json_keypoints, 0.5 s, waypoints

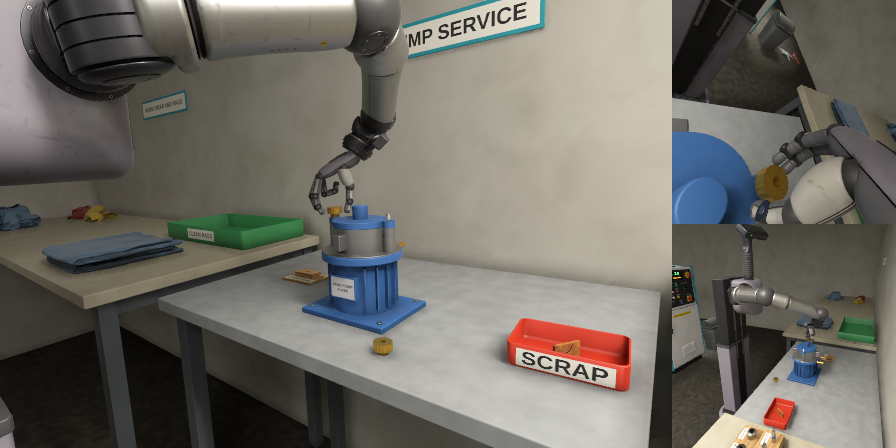R 487 -78 200, 1 -1 -100, -62 79 -1, 37, tips 12 14 105, 20 63 105, 5 64 106, -8 34 53. Base. Camera -114 -596 292, 75 64 -15, 64 -76 -5
{"arm": {"points": [486.8, -77.6, 320.4, 505.0, -100.7, 200.7, 470.0, -56.0, 200.2], "thumb": [12.1, 14.2, 104.7], "index": [19.9, 63.2, 105.1], "middle": [5.3, 64.0, 105.6], "ring": [-8.2, 33.7, 52.8]}, "base": [0.0, 0.0, 0.000]}

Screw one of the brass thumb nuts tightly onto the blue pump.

{"arm": {"points": [486.6, -77.5, 321.3, 513.2, -68.3, 201.2, 459.9, -88.1, 201.4], "thumb": [12.5, 14.4, 104.7], "index": [19.8, 63.4, 105.1], "middle": [5.5, 64.1, 105.6], "ring": [-8.2, 34.0, 54.4]}, "base": [-0.2, -0.1, 0.000]}
